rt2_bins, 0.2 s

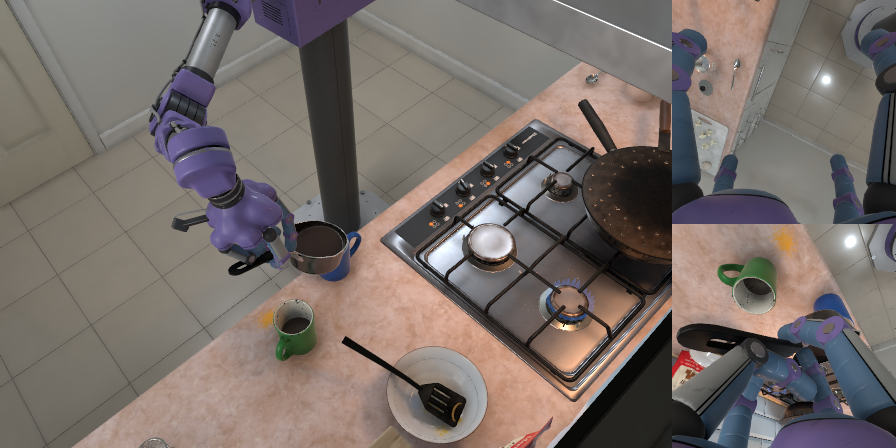R 563 -647 223, 17 17 -97, -8 98 15, 0, tips 0 29 128, 10 -6 173, 0 38 187, -10 -6 174. L 344 358 420, 28 -10 -95, -44 -90 -3, 195, tips 0 110 179, 110 0 179, 0 -110 179, -110 0 179. Camera 1105 -930 1061, -48 39 -79, 70 71 -8

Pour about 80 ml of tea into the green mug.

0 128 128 128 128 128 128 255 128 128 128 128 128 128 128 128 128 128 128 128 128 128 128 128 128 128 0 128 128 128 128 128 128 128 128 128 128 128 128
